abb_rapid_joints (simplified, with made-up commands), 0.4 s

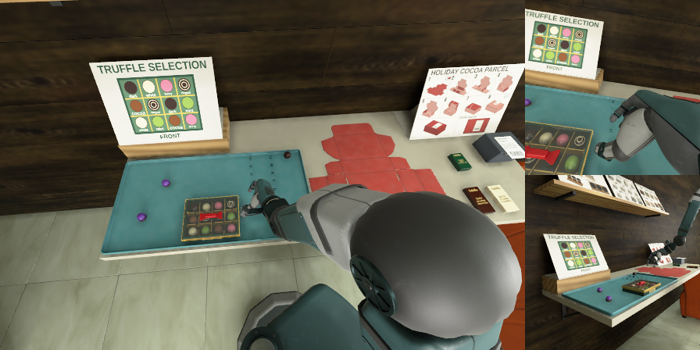R joints -79 28 132 -30 45, 127 517 142, -35 41 -84, 72 70 4, 29, tips 15 16 124, 15 77 126, 6 43 74. Torso joints 710. Base. Head 55 58. Camera -20 230 797, 30 43 -85, 82 -57 0
MoveAbsJ [-78.8,28.3,131.6,-29.7,45.3], v10, fine, tool0;
g_MoveTo 28.8;
Set_thumb [15.1,16.2,124.2];
Set_index [15.2,76.7,125.5];
Set_middle [6.3,43.3,74.2];
Set_torso [710.1];
Set_base [0.0,0.0,0.0];
Set_head [54.9,58.1];

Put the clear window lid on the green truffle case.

MoveAbsJ [-73.3,24.8,133.9,-28.4,45.1], v150, fine, tool0;
Set_thumb [15.0,15.7,124.2];
Set_index [15.2,76.8,125.5];
Set_middle [6.3,43.5,74.0];
Set_head [54.8,58.1];
